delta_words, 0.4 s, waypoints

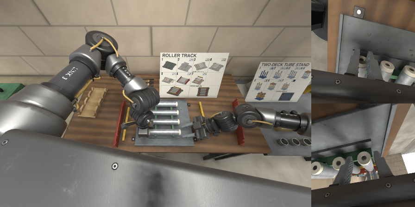R 161 598 198, -70 71 1, -1 0 -100, 44. L -56 595 199, 0 100 1, 1 -1 100, 16. Base. Head 10 57. Camera 662, 0 84 54, 100 0 0

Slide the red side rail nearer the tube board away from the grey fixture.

R right 2 up 1 tipaway 0 L left 4 up 43 away 1 cw 2 open 18 B500500500
